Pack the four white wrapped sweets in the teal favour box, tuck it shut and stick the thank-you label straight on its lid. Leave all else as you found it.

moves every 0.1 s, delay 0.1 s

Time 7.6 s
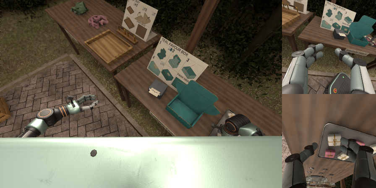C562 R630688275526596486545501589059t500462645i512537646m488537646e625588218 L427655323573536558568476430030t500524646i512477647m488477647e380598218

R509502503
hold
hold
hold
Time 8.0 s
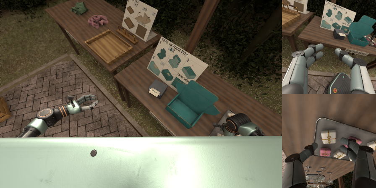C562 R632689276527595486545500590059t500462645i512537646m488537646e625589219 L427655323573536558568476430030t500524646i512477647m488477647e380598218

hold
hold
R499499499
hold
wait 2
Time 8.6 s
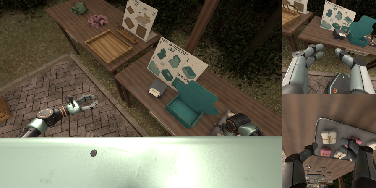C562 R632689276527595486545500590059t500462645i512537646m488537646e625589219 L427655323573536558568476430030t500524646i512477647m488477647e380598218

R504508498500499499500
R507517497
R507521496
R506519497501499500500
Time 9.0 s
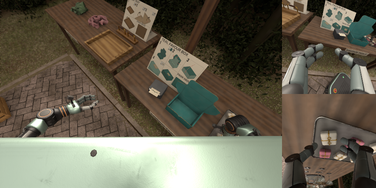C562 R634693275528595486544500590059t500462645i512537646m488537646e622592218 L427655323573536558568476430030t500524646i512477647m488477647e380598218

R506517497
R505515497
R503510498
hold
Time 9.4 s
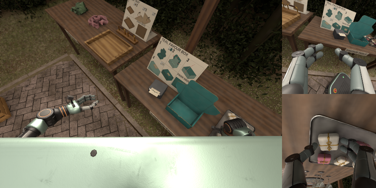C562 R636701275528595487543499590058t500462645i512537646m488537646e617599217 L427655323573536558568476430030t500524646i512477647m488477647e380598218

Ri500501501
hold
Rt500504500i500497501m500496500
Rt500505501i500495501
R500501499499500500500t500505500m500495500
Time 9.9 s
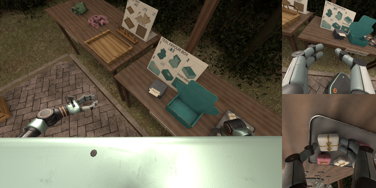C562 R636700275528595488543499590056t500463645i512536646m488536646e617599217 L427655323573536558568476430030t500524646i512477647m488477647e380598218

Rt500505500i500495500m500495500
Rt500505500i500495500m500495500
Rt500502500m500500501
Rt500499500m500501500
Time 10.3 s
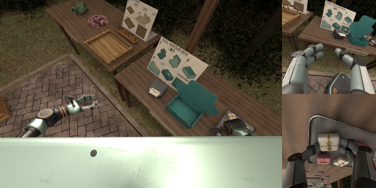C562 R636700275529595488543499590049t500468646i512535646m488532646e617599217 L427655323573536558568476430030t500524646i512477647m488477647e380598218

Ri500495500
hold
Rt500501500i500500501
Rt500505499i500497500m500497500
Rt500509498i500494499m500494499
R500499498t500511498i500492499m500492499
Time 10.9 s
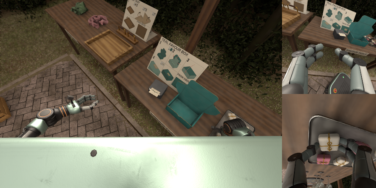C562 R636700275529595488543499590048t500469645i512534646m488533647e617599217 L427655323573536558568476430030t500524646i512477647m488477647e380598218

R498486499499499500500t500509498i500492499m500492499
R493472502498496500500t500509498i500491499m500490498
R477464508496487500500i500492499
R462465513495479501500
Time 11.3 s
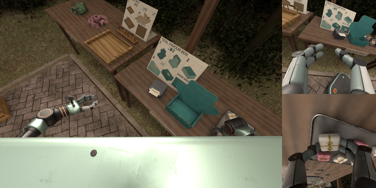C562 R634693275529595487539500592045t500470645i512533646m488532646e622593217 L427655323573536558568476430030t500524646i512477647m488477647e380598218

R454469520494473501500m500491499
R453475526494471501500
R456480535494470501500
R461483543494470501500
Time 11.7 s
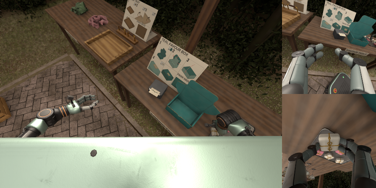C562 R616682285532594492501508600045t500470645i512532646m488532647e612604217 L427655323573536558568476430030t500524646i512477647m488477647e380598218

R464489547494471501500
R464494548494471501500
R462498546494471500500
R460499544494472499500
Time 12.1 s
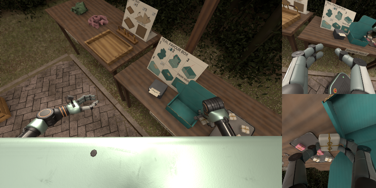C562 R600678304533594497461516590045t500470645i512533646m488532647e587623229 L427655323573536558568476430030t500524646i512477647m488477647e380598218

R461500539494474499500
R465499533495478499500
R480499518498487499500
R494500505500495500500
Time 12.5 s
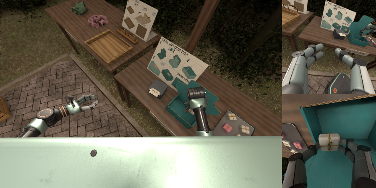C562 R585677319535594501434524571045t500470645i512533646m488532647e567629240 L427655323573536558568476430030t500524646i512477647m488477647e380598218

hold
R502500498
hold
hold
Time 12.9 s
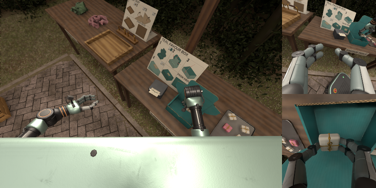C562 R585678320535594502432524570045t500470645i512533646m488532647e567629240 L427655323573536558568476430030t500524646i512477647m488477647e380598218

R506514499
R513528499
R516534498
R514532499500500500500
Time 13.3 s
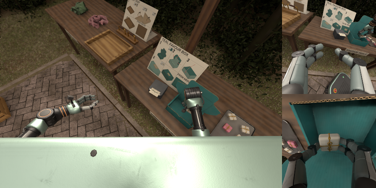C562 R588685320535594502432524570045t500470645i512533646m488532647e570628240 L427655323573536558568476430030t500524646i512477647m488477647e380598218

R511528499
R509522499
R507517499
R505513499
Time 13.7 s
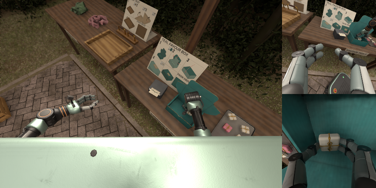C562 R592696320535594501432524570045t500470645i512533646m488532647e572628241 L427655323573536558568476430030t500524646i512477647m488477647e380598218

R504508499
hold
hold
hold
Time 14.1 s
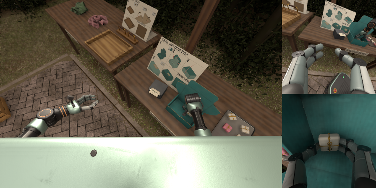C562 R593699320534594502432524570045t500469645i512532646m488532647e572628241 L427655323573536558568476430030t500524646i512477647m488477647e380598218

Rt500507499i500495500m500494499
Rt500502500i500498500m500498500
Rt500499500i500501500m500501500
Rt500498500i500502500m500502500
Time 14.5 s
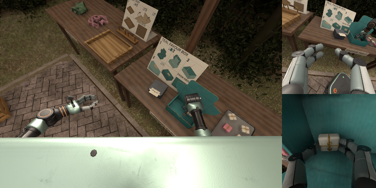C562 R593699320534594502432523570047t500468646i512532646m488532647e572628241 L427655323573536558568476430030t500524646i512477647m488477647e380598218

Rt500497499i500504500m500504500
Rt500497500i500506501m500505500
Rt500495500i500508501
Ri500509501
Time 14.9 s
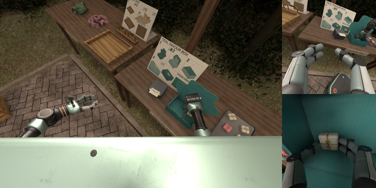C562 R593699320534594502432524570054t500464646i512534646m488536647e572628241 L427655323573536558568476430030t500524646i512477647m488477647e380598218

Ri500509501
Ri500510501
R499498499
R495484498500501500500i500510502
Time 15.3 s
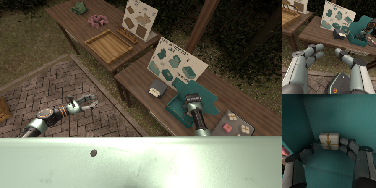C562 R593699320534594502432524570059t500461646i512538646m488537647e572628241 L427655323573536558568476430030t500524646i512477647m488477647e380598218

R492468495500503500500
R497455485502508500500i500498500
R507453473503513501500i500493499
R522464460504516501500
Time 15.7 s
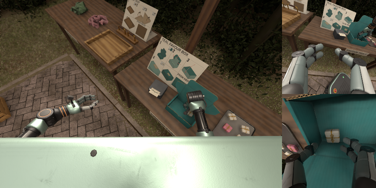C562 R592685316534594501438522575062t500461646i512543647m488537647e573628237 L427655323573536558567476430030t500524646i512477647m488477647e380598218

R534478452503517501500
R541492448502516500500i500498500
R542501450502515500500
R544509453502516499500
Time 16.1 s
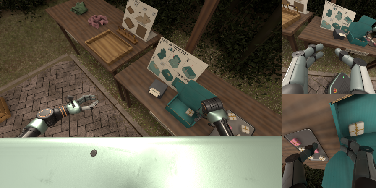C562 R607678295534594497459517589059t500461646i512538646m488537647e603612219 L427655323573536558568476430030t500524646i512477647m488477647e380598218

R547513458503517499500
R553516468503519499500
R557516482503520500500
R562515495503520500500
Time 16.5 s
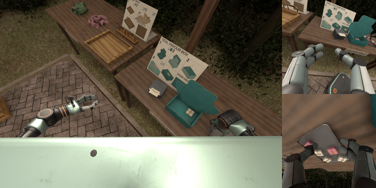C562 R628684282533594492483514598059t500461646i512538647m488537647e624591218 L427655323573536558568476430030t500524646i512477647m488477647e380598219

R565513504504520499500
R563509510504520499500
R564506513505520499500
R563502514505519499500
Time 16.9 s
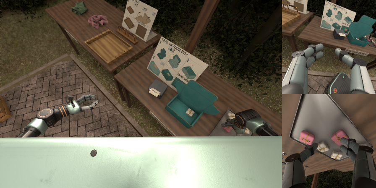C562 R655689285531594488512508599059t500461646i512538647m488537647e627589226 L427655323573536558568476430030t500524646i512477647m488477647e380598218

R562501513506519499500
R558500511506518499500
R547499508505515499500
R529498504503509499500
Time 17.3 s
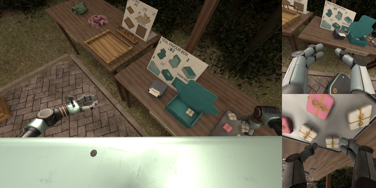C562 R678689290528595488537501593059t500461646i512538647m488537647e625594238 L427655323573536558568476430030t500524646i512477647m488477647e379598218

R510499501
hold
hold
hold
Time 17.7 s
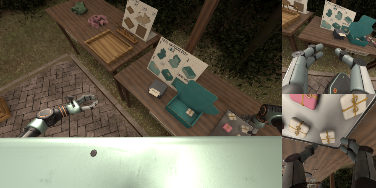C562 R681689290528595488540500592059t500461646i512538647m488537647e625595240 L427655323573536558568476430030t500524646i512477647m488477647e380598218

hold
R502509497500496500500
R504517495500493500500
R505520494500493500500
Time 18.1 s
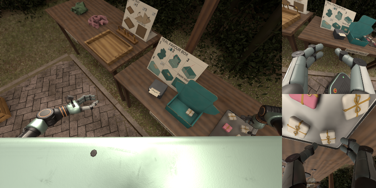C562 R681692290529595489536500593059t500461646i512538647m488537647e624595240 L427655323573536558568476430030t500524646i512477647m488477647e380598218

R506518495500495499500
R505517497
R504515498
R502509499
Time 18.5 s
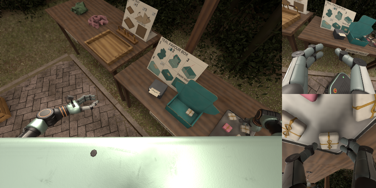C562 R684700288530595491531500595059t500461646i512538647m488537647e619601247 L427655323573536558568476430030t500524646i512477647m488477647e380598218

hold
hold
Ri500501501
Rt500504500i500496501m500496500
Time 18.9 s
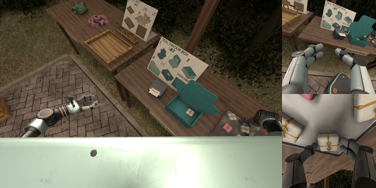C562 R685700289530595491531499595059t500461646i512537646m488537647e619602248 L427655323573536558568476430030t500524646i512477647m488477647e380598218

Rt500505500i500495501m500495500
Rt500505500m500495500
Rt500505500i500495500m500495500
Rt500505500i500495500m500495500
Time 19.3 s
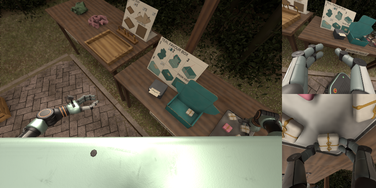C562 R685700289530595492531499595051t500466646i512535647m488533647e619601247 L427655323573536558568476430030t500524646i512477647m488477647e380598218

Rt500502500i500495500m500499500
Rt500499500i500495500
Ri500495500
Ri500495500
Rt500502500i500499500m500498500
Rt500507499i500497500m500495499
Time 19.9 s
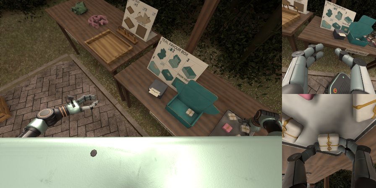C562 R685700289530595492531499595049t500467646i512533647m488532647e619601247 L427655323573536558568476430030t500524646i512477647m488477647e380598218

Rt500510498i500494499m500493499
R499499497t500511497i500492498m500491498
R495488497499499500500i500490499m500490498
R489475497499497500500i500491499
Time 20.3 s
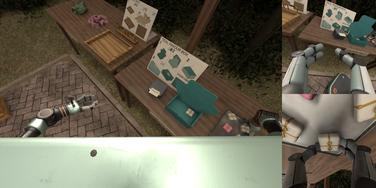C562 R684699288530595491530499595045t500469645i512532646m488531647e620601244 L427655323573536558568476430030t500524646i512477647m488477647e380598218

R475473497500493500500
R460479496500490500500
R449487496500488501500
R442491495501486501500
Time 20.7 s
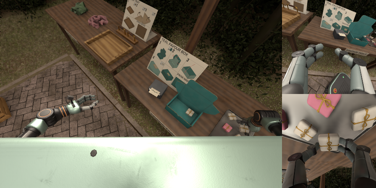C562 R670690288532595495518499598045t500469645i512531647m488531647e627590230 L427655323573536558568476430030t500524646i512477647m488477647e380598218

R439494494501485501500
R438495493501485501500
R439494493502485502500
R439494493502484502500
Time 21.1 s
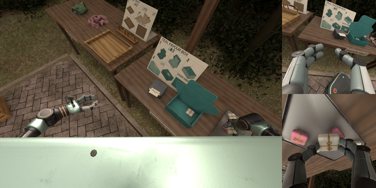C562 R647689285531595502499498600045t500469645i512531647m488531647e629583223 L427655323573536558568476430030t500524646i512477647m488477647e380598218

R441492497502484502500
R440489503503484502500
R443486511503484502500
R447485521503484502500
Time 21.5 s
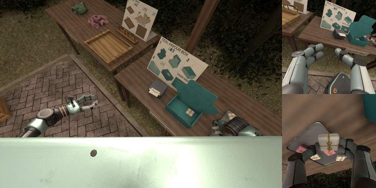C562 R620684286527595514473494596045t500469645i512531647m488531647e626585215 L427655323573536558568476430030t500524646i512477647m488477647e380598218

R451485531503484503500
R455486537503485503500
R457488542503485503500
R459492544503485503500
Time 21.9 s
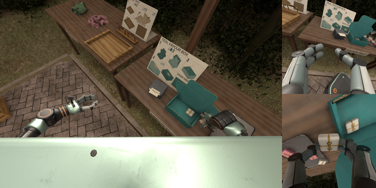C562 R600678301519595523453488588045t500469645i512531647m488531647e611604214 L427655323573536558568476430030t500524646i512477647m488477647e380598218

R461496545502485503500
R460498547502485502500
R463499544502487502500
R467500540502488502500
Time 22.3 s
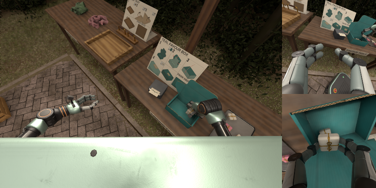C562 R584678320510595528437484576045t500469645i512531647m488531647e588622224 L427655323573536558568476430030t500524646i512477647m488477647e380598218

R476500529502491501500
R489500513
hold
R501499498
